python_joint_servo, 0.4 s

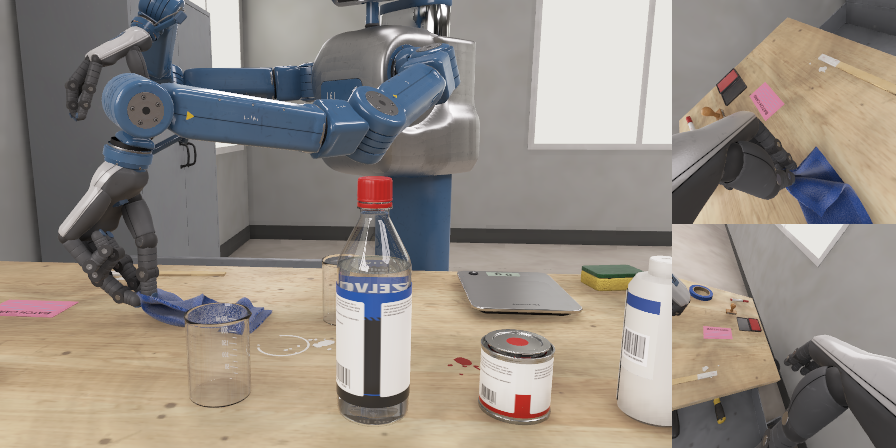R joints 86 30 -67 103 56 -97 64, 777 -63 1225, 0 0 -100, 100 0 0, 136, tips 21 -15 175, 30 148 177, 6 149 178, -18 150 173, -40 147 146. L joints 69 27 -43 41 61 -86 -47, 919 413 951, -23 28 -93, -59 72 36, 0, tips 20 -55 177, 33 -70 178, 10 -73 179, -15 -61 79, -32 -59 72. Torso joints 434. Camera 1197 1218 1199, -62 -76 -18, -77 63 0
right.servo_j([1.500, 0.522, -1.164, 1.804, 0.972, -1.699, 1.111])
right.gripper.move(0.136)
right.move_thumb(0.021, -0.015, 0.175)
right.move_index(0.030, 0.148, 0.177)
right.move_middle(0.006, 0.149, 0.178)
right.move_ring(-0.018, 0.150, 0.173)
right.move_little(-0.040, 0.147, 0.146)
left.servo_j([1.196, 0.474, -0.754, 0.721, 1.069, -1.502, -0.818])
left.gripper.move(0.000)
left.move_thumb(0.020, -0.055, 0.177)
left.move_index(0.033, -0.070, 0.178)
left.move_middle(0.010, -0.073, 0.179)
left.move_ring(-0.015, -0.061, 0.079)
left.move_little(-0.032, -0.059, 0.072)
torso.move(0.434)

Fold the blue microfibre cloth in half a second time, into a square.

left.servo_j([1.179, 0.466, -0.743, 0.711, 1.075, -1.468, -0.830])
left.move_thumb(0.025, -0.091, 0.161)
left.move_index(0.029, -0.056, 0.172)
left.move_middle(0.007, -0.056, 0.169)
left.move_ring(-0.015, -0.061, 0.080)
left.move_little(-0.031, -0.059, 0.073)
